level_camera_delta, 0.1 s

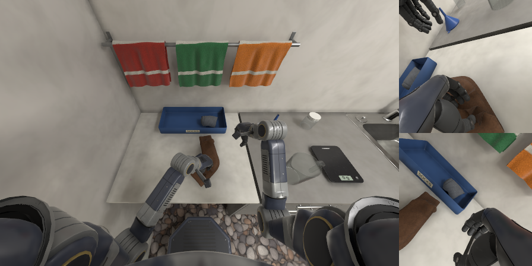R 200 543 382, 0 100 0, -17 0 98, 43, tips 15 18 124, 21 75 125, 4 76 125, -13 76 122, -28 78 109. L 25 657 265, -4 100 -4, -72 -5 -69, 29, tips 16 -26 123, 21 -69 125, 4 -71 125, -13 -70 122, -28 -71 109. Base. Head 0 52. Camera 984, 0 79 62, 100 0 0

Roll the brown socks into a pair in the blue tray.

R500500500500500500499t500500500r500500500l500500500 L491496493506500494506t500504501i500498500m500500501r500497500l500496500
